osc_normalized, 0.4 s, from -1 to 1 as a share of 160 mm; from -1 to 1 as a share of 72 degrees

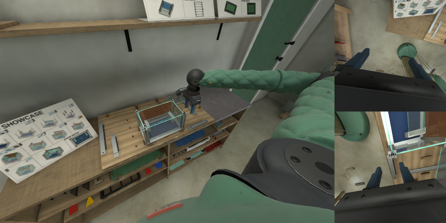R 530 -396 1069, 0 1 -100, 100 0 0, 49. L 495 600 1435, 0 0 -100, 0 -100 0, 110. Base. Head -27 43. Camera 131 -37 1539, 65 -33 -69, -45 -89 0

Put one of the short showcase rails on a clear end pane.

[-0.041, -0.494, -0.306, 0.000, 0.000, 0.000, 0.11, -0.002, 0.001, 0.000, 0.000, 0.000, 0.000, -1.00, 0.000, 0.000, 0.000, 0.000, 0.000]
